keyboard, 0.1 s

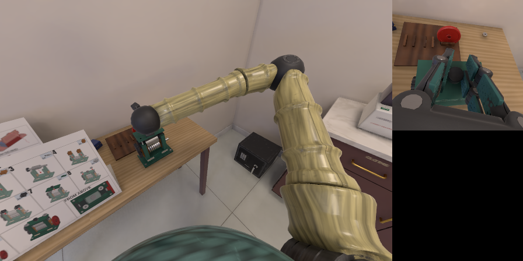R -229 377 479, -35 63 69, 90 2 44, 25. Camera 1359, 0 65 76, 100 0 0

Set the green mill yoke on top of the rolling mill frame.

> d1 f3 x10
